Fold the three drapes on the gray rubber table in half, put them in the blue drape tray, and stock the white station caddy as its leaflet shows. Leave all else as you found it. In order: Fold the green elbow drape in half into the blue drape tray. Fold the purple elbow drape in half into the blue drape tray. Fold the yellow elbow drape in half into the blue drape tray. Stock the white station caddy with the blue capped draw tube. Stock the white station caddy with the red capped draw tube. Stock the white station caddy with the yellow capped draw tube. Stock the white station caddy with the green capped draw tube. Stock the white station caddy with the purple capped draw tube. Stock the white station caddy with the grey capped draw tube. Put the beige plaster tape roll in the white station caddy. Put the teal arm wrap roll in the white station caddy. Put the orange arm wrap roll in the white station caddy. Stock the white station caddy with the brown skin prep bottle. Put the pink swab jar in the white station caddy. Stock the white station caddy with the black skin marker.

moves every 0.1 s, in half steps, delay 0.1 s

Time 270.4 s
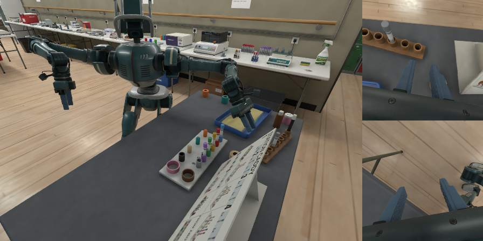C533 R364609443498598482475517595060e312551505 L579617410546577455429500429027e568578509

L548514513
L548516513
L548516513
L544518511
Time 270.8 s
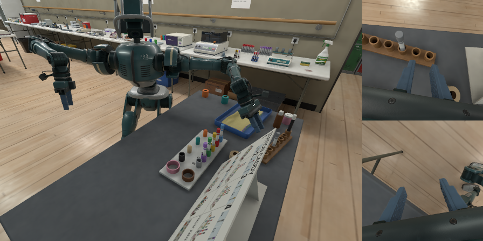C533 R364609443498598482475517595060e312551505 L590621413545577455429500429027e569577513

L544518511
L540518511
L536516511
L532514509
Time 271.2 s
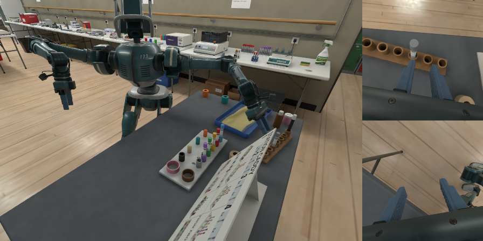C533 R364609443498598482475517595060e312551505 L599625416545577455429500429027e569576515

L526514507
L518510505
L510506502
L506502502
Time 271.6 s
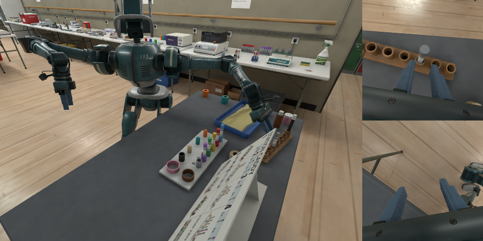C533 R364609443498598482475517595060e312551505 L604627417545577455429500429027e569575516

hold
L500500500
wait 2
L500502498
L502504498
L504506496
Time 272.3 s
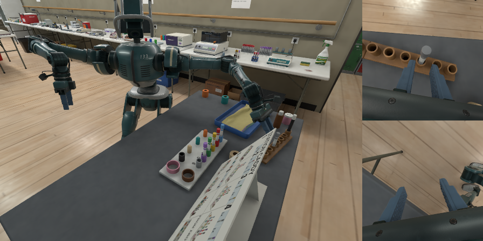C533 R364609443498598482475517595060e312551505 L605628417545577455429500429027e569576516

L504508494
L504510494
L506510494
L506510494
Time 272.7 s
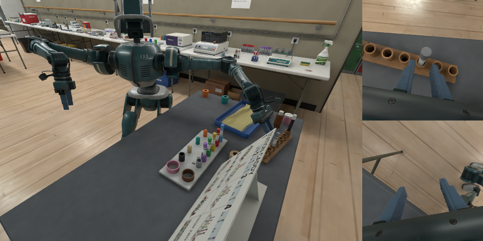C533 R364609443498598482475517595060e312551505 L605629416545577455429500429027e569576515

L506512494
L508512492
L508512492
L506514492
